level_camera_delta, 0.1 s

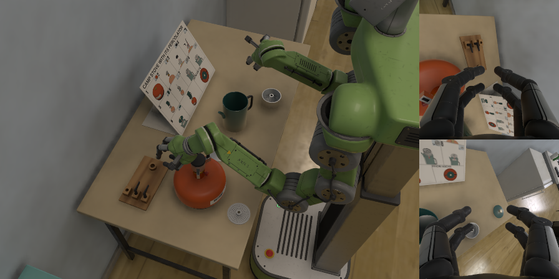R 163 1054 1118, -7 67 74, 61 -57 56, 63, tips 18 -39 147, 18 40 147, -18 39 146, -18 -39 146. L -177 1098 680, -60 76 24, -62 -64 45, 16, tips 18 16 147, 18 -16 147, -18 -16 147, -18 16 147. Base. Camera 1382, -2 83 56, 100 3 0

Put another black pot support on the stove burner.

R498501501500500500501t500500500i500499499m500501500 L498501501500500500499t500500500i500500500m500500500r500500500 B551496500
